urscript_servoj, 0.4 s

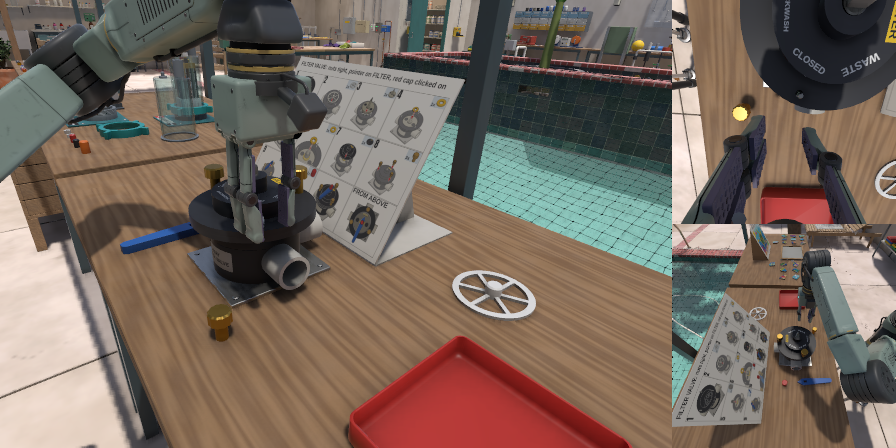R joints -46 109 61 112 60 107 10, 590 -104 136, -1 0 -100, 100 6 -1, 37. Torso joints 567. Camera 395 -466 331, 56 69 -45, 79 -62 3
servoj([-0.8017, 1.9070, 1.0715, 1.9634, 1.0403, 1.8671, 0.1811])
rq_move(176)
set_torso([0.567])

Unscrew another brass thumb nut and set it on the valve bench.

servoj([-0.7961, 1.9346, 1.1084, 1.7509, 1.0979, 1.9281, 1.1811])
